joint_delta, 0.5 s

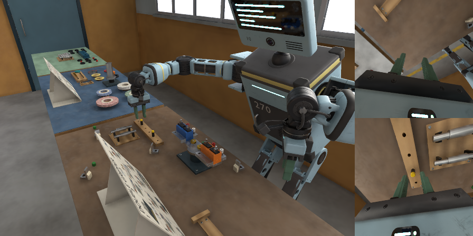R joints 115 66 -93 74 -89 86 -81, 533 -525 79, 1 0 -100, 100 -1 1, 33. L joints 134 63 -90 114 104 -102 1, 434 318 229, 1 0 -100, -77 -63 -1, 44. Torso joints 424. Base. Camera 977 637 701, -45 -76 -47, -85 52 -3

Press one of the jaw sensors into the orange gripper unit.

R461501495501495457501500 B500500500
